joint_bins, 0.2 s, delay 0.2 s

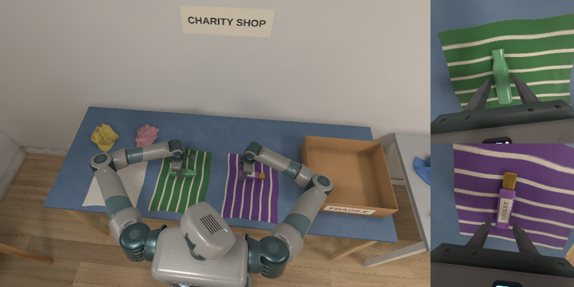R joints 68 37 -78 106 76 -86 -24, 574 -137 870, 0 14 -99, -100 -1 0, 62. L joints 76 43 -89 111 -104 85 -21, 551 210 868, 0 1 -100, -100 -1 0, 66. Torso joints 732. Base. Camera -100 -79 2245, 53 7 -85, 11 -99 -2

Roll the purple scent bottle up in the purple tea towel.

130 129 128 126 129 125 125 109 132 128 130 130 132 132 129 125 128 128 128 128
